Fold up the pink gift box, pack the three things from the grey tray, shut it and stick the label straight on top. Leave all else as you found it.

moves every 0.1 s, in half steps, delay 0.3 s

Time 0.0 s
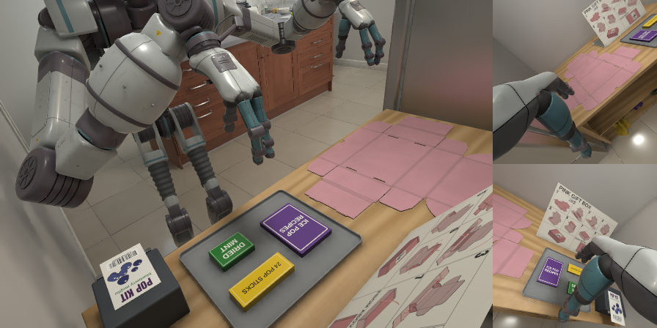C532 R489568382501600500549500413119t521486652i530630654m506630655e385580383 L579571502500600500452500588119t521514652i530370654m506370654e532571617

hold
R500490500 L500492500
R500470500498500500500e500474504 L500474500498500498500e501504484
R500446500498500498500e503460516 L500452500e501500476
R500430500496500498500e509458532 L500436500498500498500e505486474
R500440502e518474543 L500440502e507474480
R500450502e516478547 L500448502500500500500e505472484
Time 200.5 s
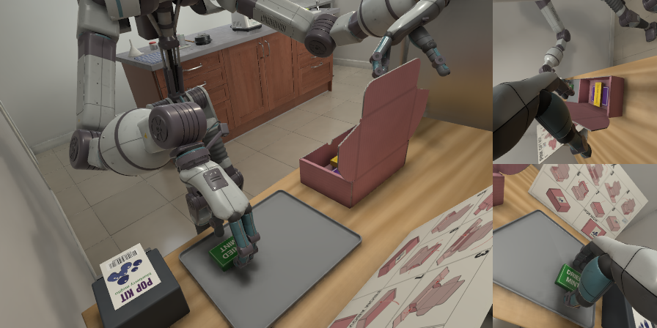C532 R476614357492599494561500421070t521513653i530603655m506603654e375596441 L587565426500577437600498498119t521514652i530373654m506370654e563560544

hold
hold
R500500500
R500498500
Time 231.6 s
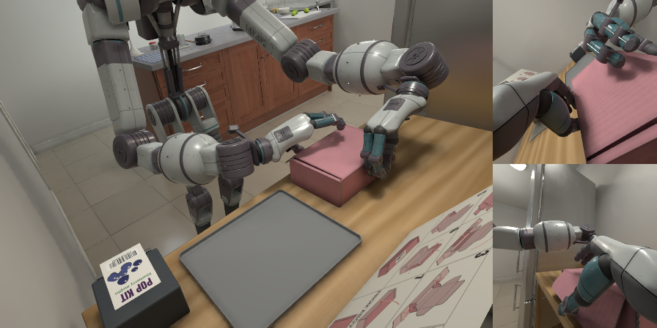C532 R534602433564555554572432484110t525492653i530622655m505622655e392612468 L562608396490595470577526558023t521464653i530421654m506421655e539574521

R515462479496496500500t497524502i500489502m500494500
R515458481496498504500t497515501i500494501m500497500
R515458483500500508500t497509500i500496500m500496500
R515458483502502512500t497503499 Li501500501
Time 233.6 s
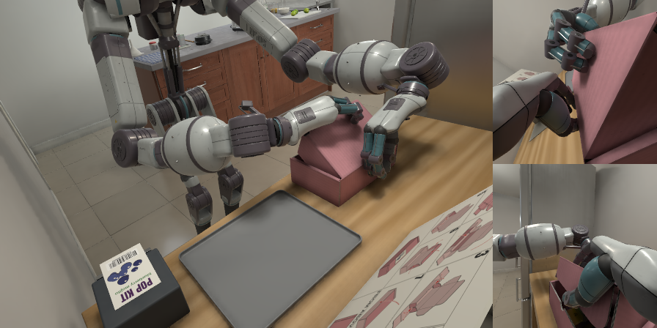C532 R542589424553564555581443487073t524513653i530606654m506606654e401601450 L562608396490595470577526558023t521464653i530421654m506421655e539574521

R502506500496490510500t498508500i500496500m500499500 Li500499500
R502506500496490510500
R502508500496490510500
R504510502496490512500
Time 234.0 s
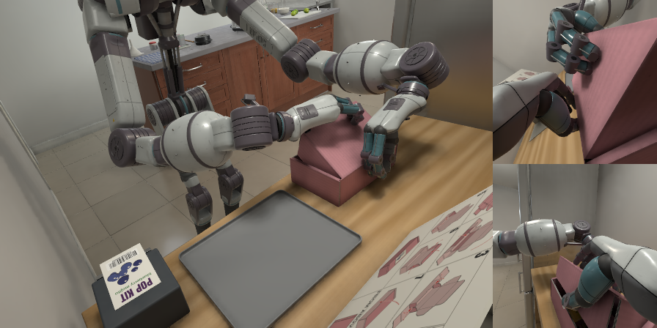C532 R542590424548569555585449489078t523509653i530607654m506607654e401599447 L562608396490595470577526558023t521464653i530421654m506421655e539574521

R504512502496488512500
R504514504499490516500
R504516506503492522500 Li501498501
R504518506505492528500 Li502498501
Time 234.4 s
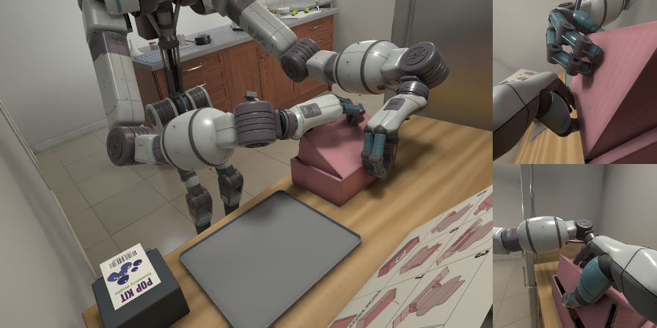C532 R542591424542572555588453493075t524512654i530607654m506609654e402597444 L562608396490595471577526558023t521464653i529422654m506421655e539574521

R504518506507494530500
R504520506509498530500
R500526510513504530500 Li501498500
R498528512515508531500
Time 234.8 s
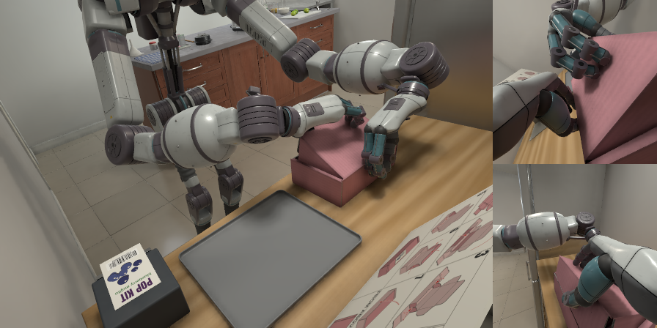C532 R542592425535575556592461494074t525512654i530604654m507610654e403594441 L562608396490595471577526558023t521464653i529421655m506421655e539573521

R497532514517510531500
R497536516517510531500
R497542516517508533500
R499548516517506533500t500500499m497489502
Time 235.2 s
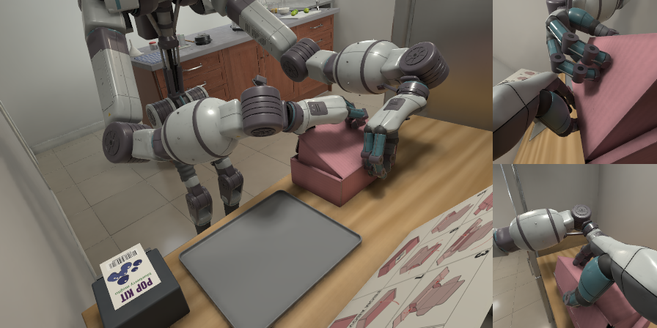C532 R541591425528575560596474487075t523514654i530604654m510615653e404592438 L562608396490595471577526558023t521464653i530421654m506421655e539573521

R499552516515504535500t500497500i499498500m496488502
R499554516513502534500t500495500i498499500m495486502
Rt500494500m494488501
Rm496489502 Li500501500
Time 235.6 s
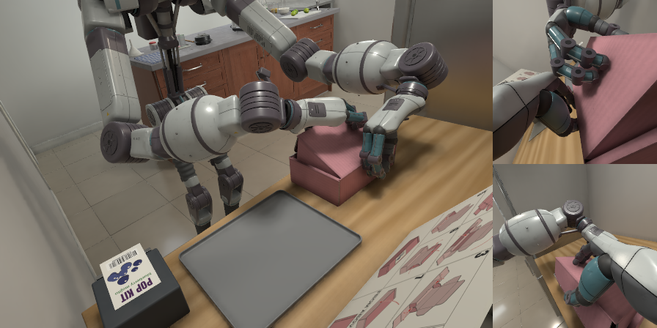C532 R540591426526571565596485477076t521517653i532606654m514621652e403592438 L561608397490595471577526558023t521464653i530420655m506421655e539573521

R500508506502498512500t500498500i500501500m495489502 Li499501500
Rm495488501
Rm495487501
R496514504502498506500t500498500i500503500m494489500 L500502498
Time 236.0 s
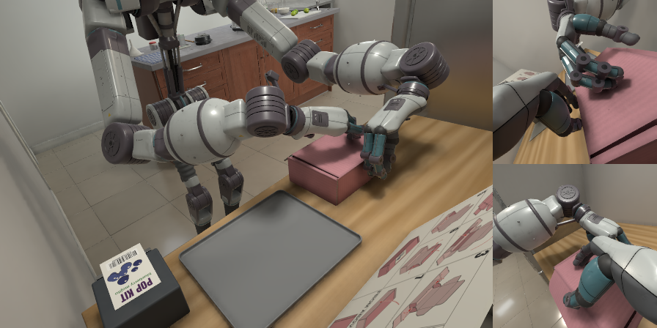C532 R540596428520571568597497475077t521511653i530605654m511612653e404592437 L562608396490595470577526558024t521464653i531420655m506421655e539574521

R490510508500498498500m494488500 L498502498
R484506513498500490500t500497500i500503500m494489500 L494502498
R481500515495500484500t500496500i500503500m494491500 L492502500
R481496515493500482500t500498500i500501500m496493500 L492500500
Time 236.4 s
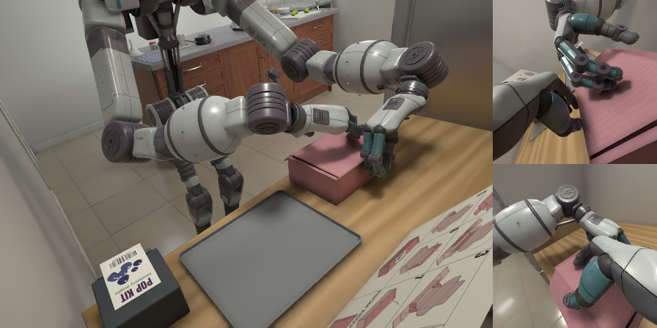C532 R541595428519571568597497475078t521510653i530606654m509611655e404591437 L562608396491595470578526558023t521464653i530420655m506421655e539574521

R485492515493500478500t500496500i500504500m497501500 L494500500500502500500
R484494513493500476500t500501500i500499500m500500499 L494502500
R482500513493500474500t500497500i500503500m501506500 L492506500
R482506511491500470500t500501500i500499500m502503500 L490504500
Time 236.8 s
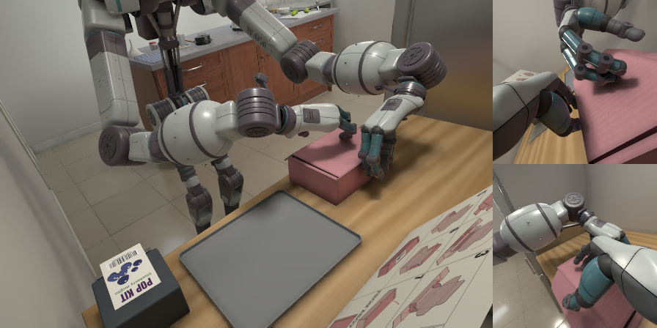C532 R537594430529571565596483476078t521507653i530609654m502602655e397596442 L560608396491595470578526558023t521464653i530420655m506421655e539575521

R480510511491500468500t500497500i500503500m501508500 L490502500
R480516511491500466500t501500500i500499500m500505500 L492504500500502500500
R480522509491500464500t501496500i500503500m502507500 L492504500
R480530507489500464500t500499500i500501500m503502500 L492504500
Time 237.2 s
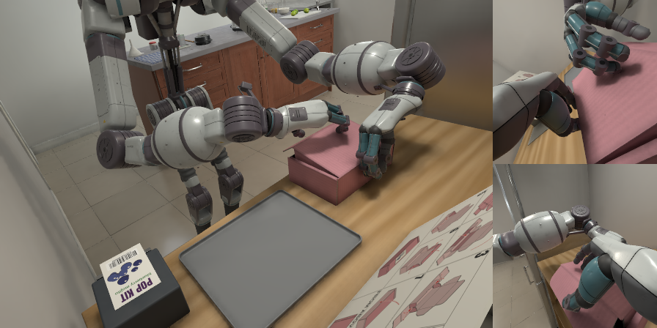C532 R535594432541568561591466477083t521505653i530611654m502606655e392601448 L559608396490595470578526557023t521464653i530421655m506421655e538575522

R482540503489500464500t500495500i500504500m503504500 L492504500
R486546501491500468500t499492500i500507500m501507500 L492504500
R492534498495500480500t499488499i500509500m500509500
R498516500m500508500
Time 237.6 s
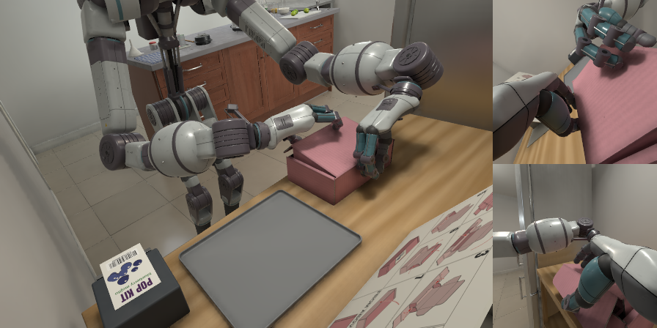C532 R532597433556561555580444480089t522503653i530613654m504613655e386608459 L558607396490595470579526556023t521464653i530421655m506421655e538576522

Rt500496500m500505500
R500504500500500500500m500502500
R500502500 Li501500500
Rt500502500m500499500
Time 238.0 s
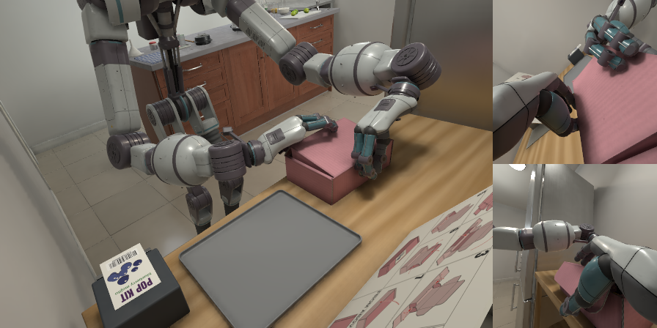C532 R530602433565555552571431483109t521493653i530622654m506621655e386612468 L557607396490595470578526556023t521464653i530421655m506421655e537576522

R504498496500502500500t500504500i500499500m500497500
R506494490498504498500t500505501i500496501m500499500
R507484484496502498500t500511502i500491501m500497500
R509478484496498498500t500518502i500487501m500494500 Li500499500
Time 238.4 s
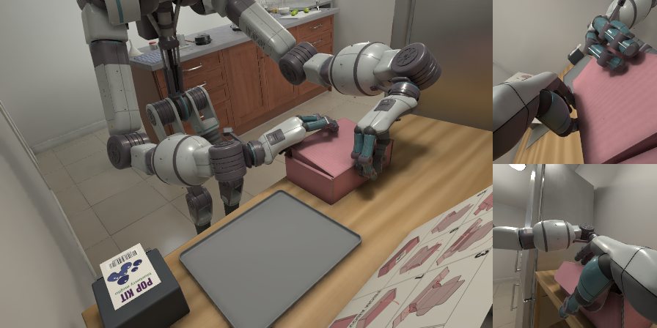C532 R530603433566555552571431483110t522492653i530622654m506623655e387612468 L557608396490595470578526556023t521464653i530421655m506421655e537576522

R511472484t500526502i500484501m500491500
R511472486498498502500t499515501i500491501m500494500
R508476488498498504500t499508499i500494500m500495500
R504486494t498502499
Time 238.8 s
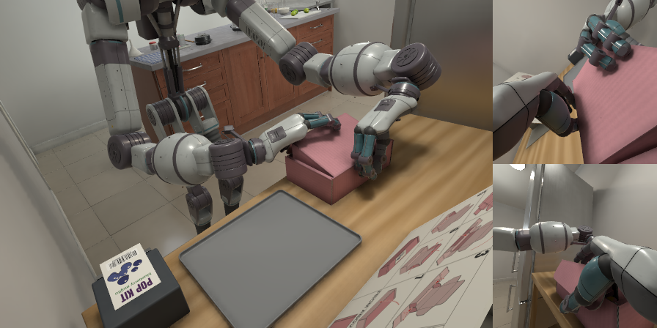C532 R531599430567555550570430484096t523501655i530614655m506620655e388611466 L557608396490595470578526556023t521464653i530421655m506421655e537576522

Rt498498499i499499499m500499500
R500502500i499498499m500498500
Rt498498499i500499499
Ri500499500m500499500
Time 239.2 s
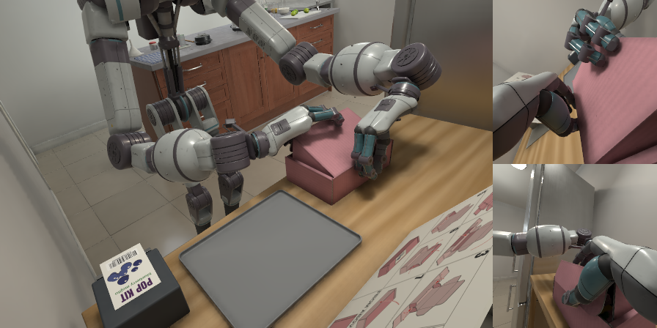C532 R533595428565556551571431485078t524512655i530607656m506613655e390609462 L557608396490595470578526556023t521464653i530420655m506421655e537576522

R500498498502502500500t499500500i500500501m500501500 Li500501500
R502496498t500503501i500498501m500499500
R502494498502504500500t500503501i500499500m500501500
R502494496502504500500t500502500
R502494496502504500500i500501500
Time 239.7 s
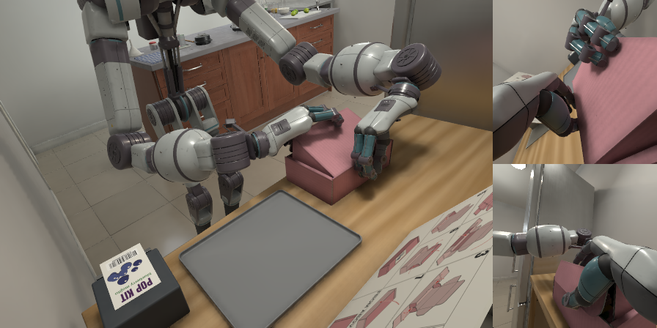C532 R533595428566556551571431484080t523509654i530608655m506611655e390610463 L557608396490595470578526556023t521464653i530420655m506421655e537576522

R502494498502504500500t499499500i500503500m500503500
R504488496t499495500i500507500m500506500
R506484494t498487500i500512500m500509500
R508478492t497484499i500512500m500508500
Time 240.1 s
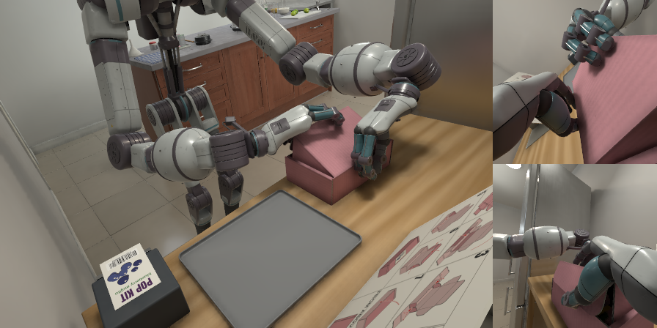C532 R533594428567555550570432481080t524509655i530607655m506612655e390610463 L557608396490595470578526556023t521464653i530421655m506421655e537576522

R506478490t496484498
R506476490t496489497i500503499
R506478490t496494498
R504486494t496498499
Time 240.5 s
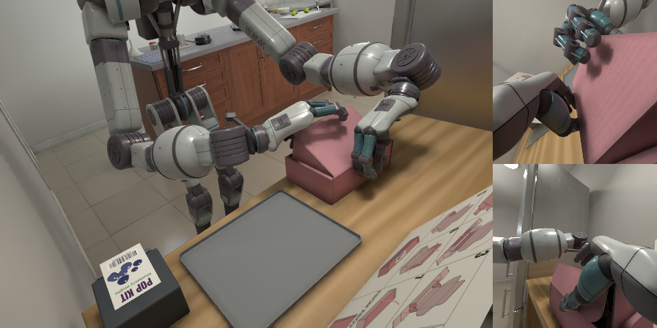C532 R535590427567555550570432480107t524494654i530620655m506621655e391609461 L557608396490595470578526556023t521464653i530421655m506421655e537576522

Rt496501500
Rt496503500
Rt496505500
Rt496506500
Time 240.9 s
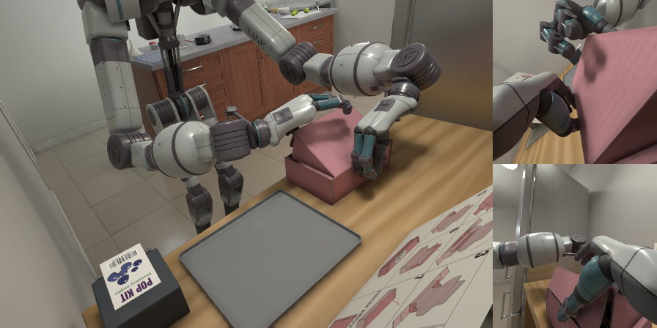C532 R535586425567555550570432480116t522485652i530622654m506622655e392608459 L557608396490595470578526556023t521464653i530421655m506421655e537576522

Rt497506500
Rt497505501
Rt498505501
Rt500507501i500498500m500499500
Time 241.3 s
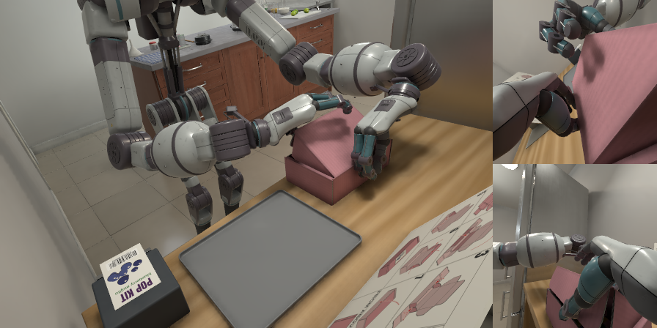C532 R535586425568555549570432480113t521489652i530622654m506622655e392608459 L557608396490595471578526556023t521464653i530421655m506421655e537576522

R502502498498500504500t501507502
R502502498498500508500t501510502i500495501m500498500
R502502498496500510500t500516502i499492501m500496500
R502502500496500510500t500518502i499491502m500495500
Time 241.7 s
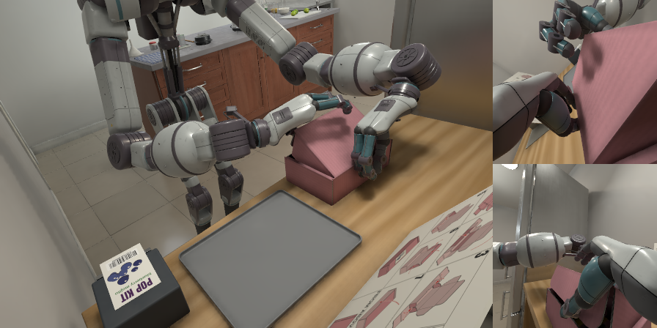C532 R535586425567555549570432480109t520492652i530621654m506622655e392608459 L557608396490595470578526556023t521464653i530421655m506421655e537576522

R502502500496500512500t500522501i499488501m500494500
R502504500494500512500i500491501
R502504498492500510500t499514500i500493500m500497500
R502504498492500508500t499514499i500492500m500497500
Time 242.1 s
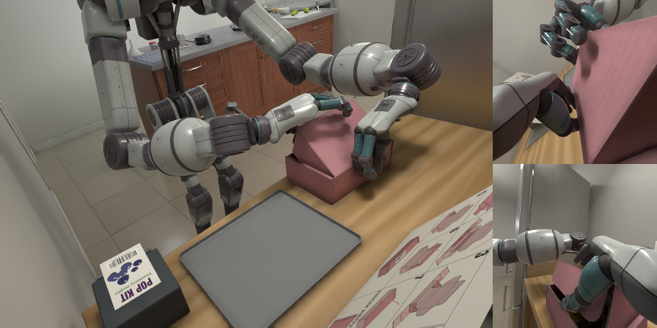C532 R535587425564560548575436481091t523505654i529613656m506618655e391606456 L557608396490595470578526556023t521464653i530421655m506421655e537576522

R502504500490500508500t499514499i500490500m500492500
R502504500490500506500t499510497i500490498m500492499 Li500499501
R502504500490500506500t498509497i500488498m500489499
R502506498490500508500t498506497m500492499
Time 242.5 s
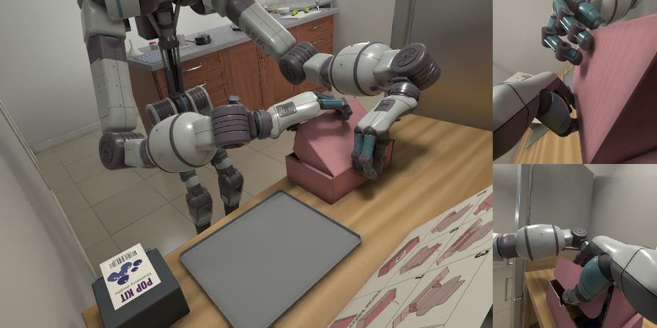C532 R535588425559567545579441484069t524520655i530606656m506613655e390603451 L557608396490595470578526556023t521464653i530421655m506421655e537576522

R502504498490500508500t497500499i500495499m500496500
R502504498490500508500t497494500i500498500m500498501 Li501500499
R500506498492496510500t496487501i500505500m500503501 Li501501499
R500506498496494512500t496492500i500501500m500498500
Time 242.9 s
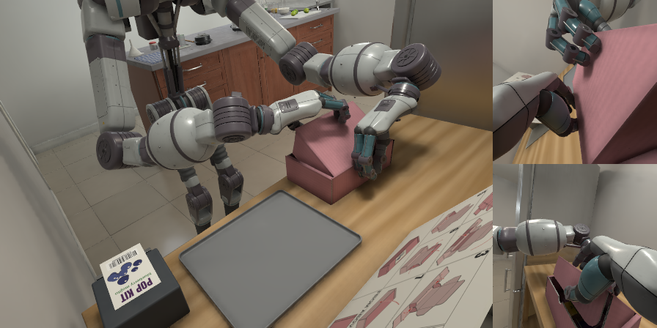C532 R536588425556572541582444487055t525526653i530599655m506602654e389602449 L557608396490595470578526556023t521464653i530420655m506421655e537576522

R500506500499494514500t496492500i500503500m500501500
R502506500499494516500t496497500i500499500m500498500
R500508500501496518500t496498500
R500510502503498520500t495500500
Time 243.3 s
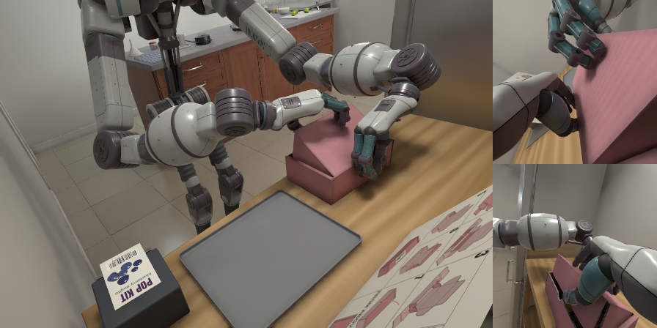C532 R536589425550577539586449491065t524516653i530601654m506602654e390600446 L557608396490595471578526557023t521464653i530421655m506421655e537576522

R498510502503500516500t498504500i500498500
Rt499509500i500496500m500497500
R500510500500498504500
hold
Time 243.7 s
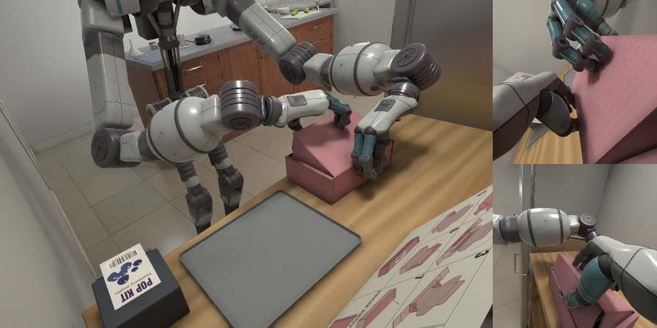C532 R536590425540582540591459492069t522512653i530601654m506602654e392596441 L557608396490595471578526557023t521464653i530421655m506421655e537576522

hold
R504502502500502502500t499506499
R506496502498506500500i499496500
R508488500498508500500t499504499i499498500m499497500
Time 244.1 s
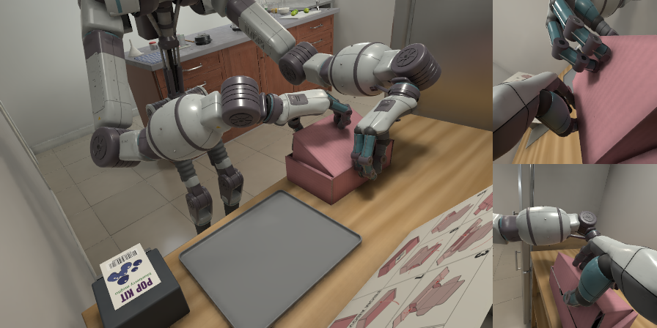C532 R535590425538583540592461493067t522515654i530601655m507604654e392595440 L557608396490595471578526557023t521464653i530421655m506421655e537576522

R508484498498508498500t499501500i499500500
R508486498496502498500t499500500i500502500m500501500 Li500499500
R506496498492498498500t498501500i500501500m500499500
R506500496490494498500
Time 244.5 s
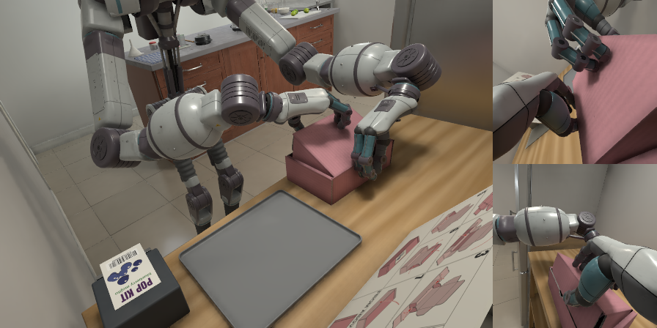C532 R536590425540583538592461490064t523516653i530599655m506600654e392596441 L557608396490595471578526557023t521464653i530421654m506421655e537576522

R506504496490494498500i500499500
R504506496494494500500t498504500i500498500
R502508498496496502500t498507500i500496500m500499500
R500510500498496502500t498512499i500494499m500497499
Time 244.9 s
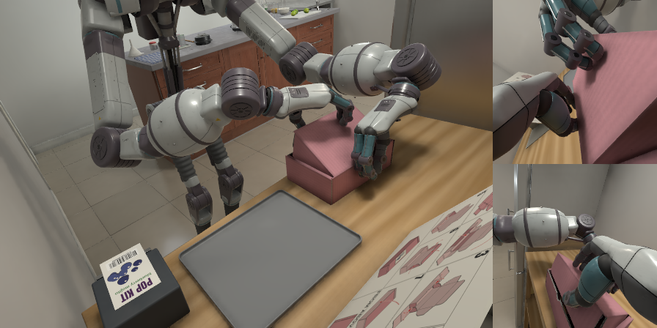C532 R537588425541585534591460491066t524513653i530600655m506600654e393595440 L557608396490595471578526556023t521464653i530421654m506421655e537576522

R500510502498496504500i500494499
R500510502500498506500m500498500
R500510502502500508500i500494500m500498500 Li500500501
R500514504502500510500t497505499i500495500
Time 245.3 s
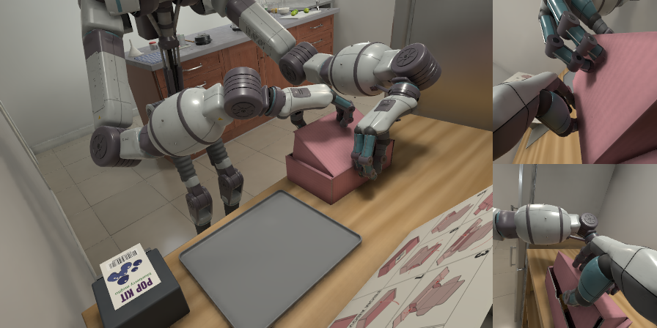C532 R537589424539586533592460495062t524516653i530598655m506598654e393594439 L557608396490595470578526556023t521464653i530421654m506421655e537576522

R500512502502500510500t497503500i500497500m500499500
R500510500t497501500i500499500m500500501
R500508500500500504500t497501500
Rt497501500i500501500 Li500501499
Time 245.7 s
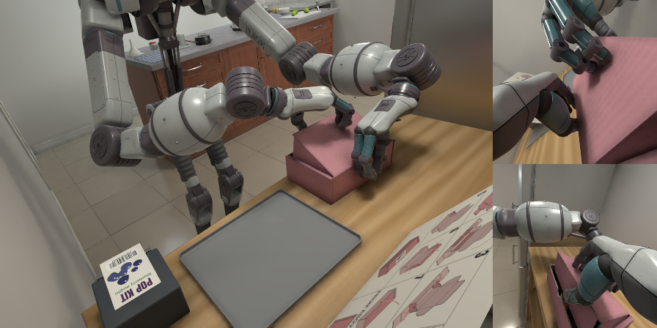C532 R537590425535587534593464495056t524520653i530596654m506597654e394593438 L557608396490595470578526556023t521464653i530420655m506421655e537576522

Rt497501500m500500501
Rt497501500
Ri500501500 Li501500500
Rt496501499
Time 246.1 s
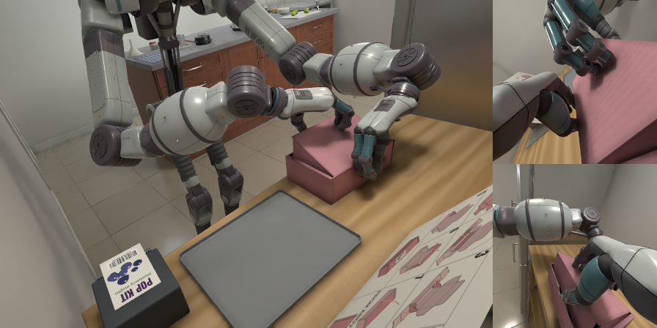C532 R537591425534588534594466494058t525518653i530595654m506597654e394593438 L557608396490595470578526557023t521464653i529421655m506421655e537576522

Li501499500
R500506500506502506500i500501500m500501500
R500508502510504510500t496501500i500502500m500502500
R500510504513506514500
R500512506515506513500t497500500i500503500m500503501
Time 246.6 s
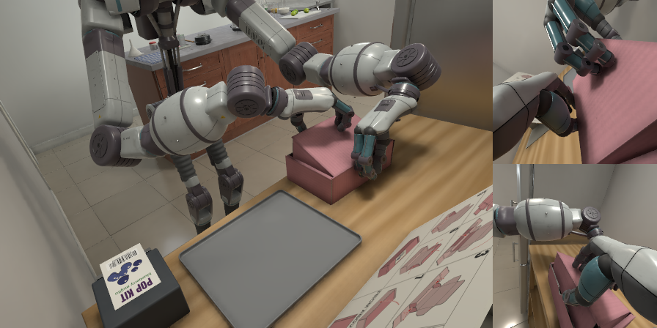C532 R537591425533588533594467494060t525516653i530596654m506597654e394593438 L557608396490595471578526557023t521464653i530421655m506421655e537576522

R500514506517506515500m499503501
R498514506521506517500i500503500m499503501
R498512504521508519500t500499500m499503501
R498512504521508519500m500503501
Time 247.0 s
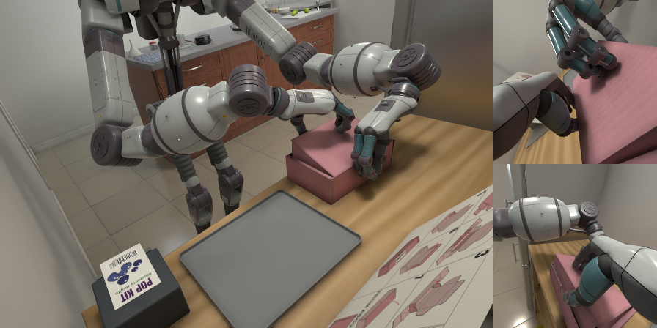C532 R536592426529587539596474488063t522516653i530598654m506599653e395593438 L557608396490595471578526557023t521464653i530421654m506421655e537576522

R498514504521508517500t500497500i500503500m500504501
R498514504521510515500t500498500i500501500m500502500
R498514502520510513500t500496500i500504500m500504500
R498512502520510511500m500503500
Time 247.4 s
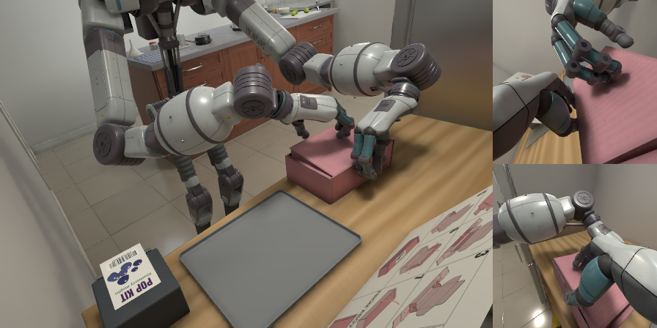C532 R536594428521584550597487480067t521515653i530601654m505603655e398592437 L557608396490595471578526556023t521464653i530421654m506421655e537576522

R498510502514506507500
Li500500501
Rm499500501
Rm499499501
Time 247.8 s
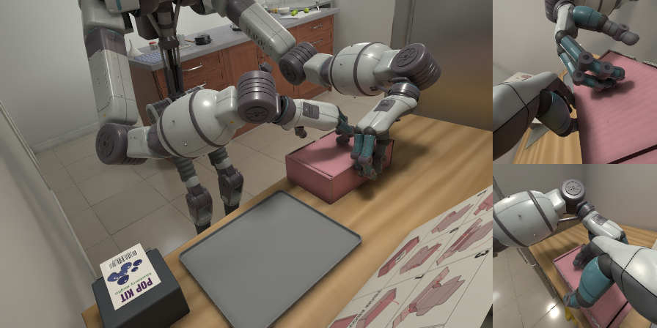C532 R535596428518578560596499472074t521512653i530605654m506607654e399592437 L557608396490595470578526556023t521464653i530421654m506421655e537576522

Rm499498501 Li499500500
R496496502 L510484494
R488476502m499497501 L529458485
R478456501 L541430484
R468448495 L540418499
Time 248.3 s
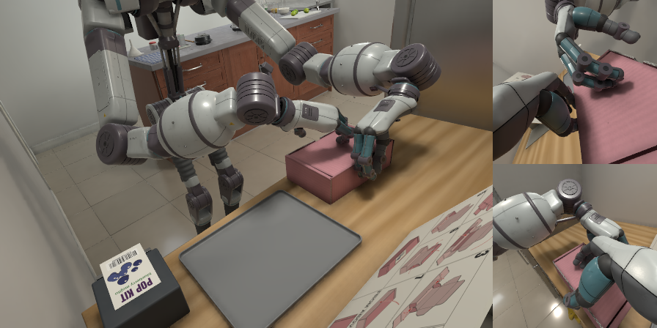C532 R535596428518577561596501471076t521511653i530605654m506608654e399592438 L556608396490595470578526556023t521464653i530420655m506421655e537576522

R458458494m500500499 L531420515
R454462494 L529420523
R464468495 L523434519
R480484497 L512468510
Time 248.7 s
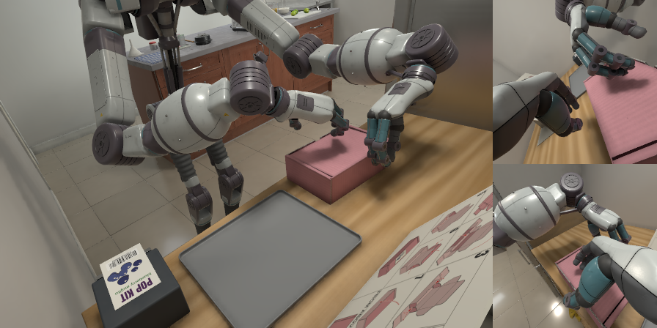C532 R531589428517577561596501471074t521511653i530605654m505605655e397591435 L563596394490595470579526556023t521464653i529420655m506421655e541568518

hold
hold
hold
hold
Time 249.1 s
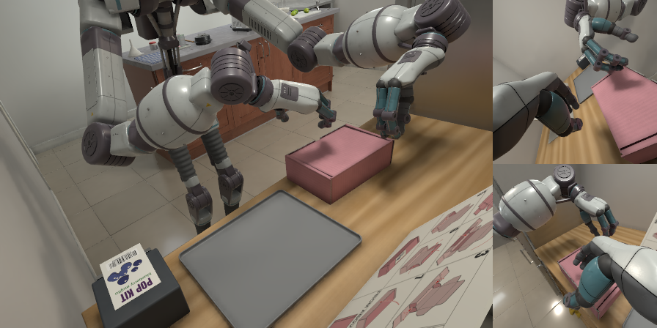C532 R524583427517577561596502471074t521511653i530605654m505605654e392589433 L567584398490595470579526556023t521464653i529420655m506421655e545565519

hold
hold
L500502502
R500502500
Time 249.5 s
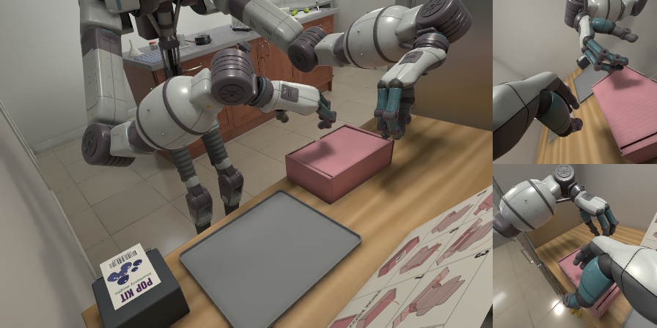C532 R524583427517577562596502472074t521511653i530605654m505605654e392589433 L568584398490595470579526556023t521464653i529420655m506421655e545565519

hold
hold
hold
Rt500499500i499501500m500499500
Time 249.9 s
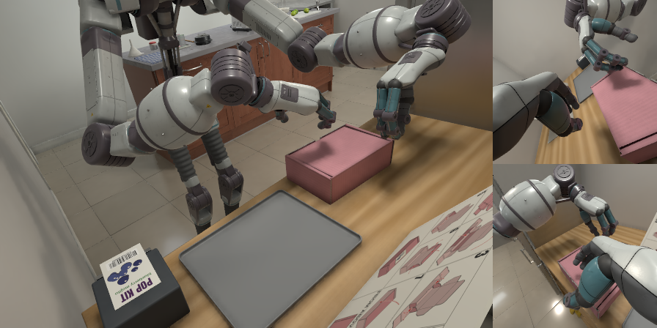C532 R524583427517577562596502472074t521511653i530605654m505605654e392589433 L568584398490595470579526556023t521464653i529420655m506421655e545565519

Rt500494501i498507501m500487497
Rt500485501i495512501m501460475
Rt500481500i493519499m502453453
Rt501483498i494517498m503466446
Rt500489498m502486464
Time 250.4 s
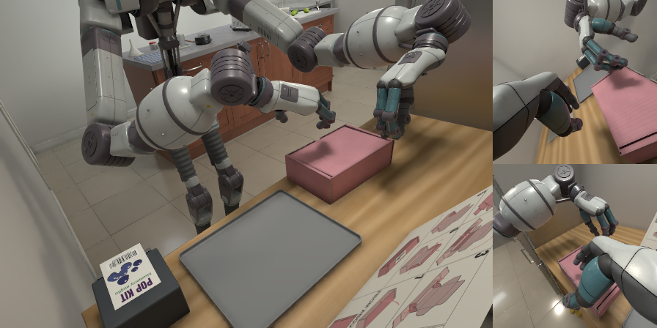C532 R524583427517577562596502472076t521504654i528612655m505589649e392589433 L568584398490595470579526556023t521464653i529420655m506421655e545565519

hold
Rm500499495
Rt500499500
hold
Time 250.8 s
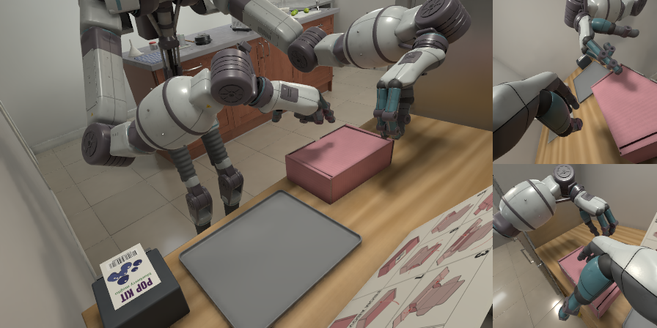C532 R524583427517577562596502472084t521488652i522629653m508555596e392589433 L568584398490595470579526556023t521464653i529420655m506421655e545565519

hold
R467498485488508494500t500503501i499492502 L498498506502500500500
R437498468478518487500t500506502i499490502 L499498514506502498500
R414498459471522483500t500506501 L499496520506502498500
R415498461471522483500t500506501i500495500 L497494520506500498500
R417498461471522483500t500507500i500496500 L499496520506500498500
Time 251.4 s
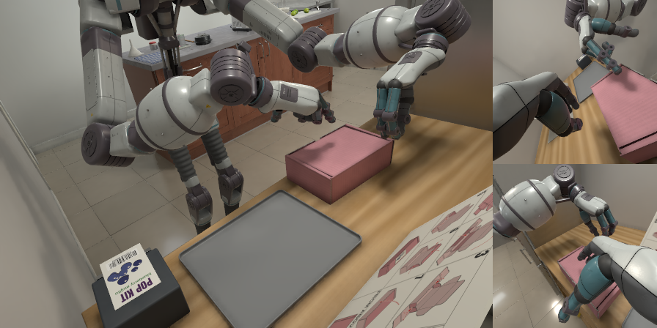C532 R521583425521580557595498468082t521487652i521625654m508554594e383590434 L568584399490595471579525556023t521464653i529420655m506421655e546565520

R421500461471522483500i500496500 L501500520506502500500m500499500e515498515
R423502461471522485500t500507500i500496500 L503500520506502500500e517496517
R423502461471522485500i500496500 L503498520506500498500
R421502463471522483500t500504500i500496500e408512565 L499496520506500498500
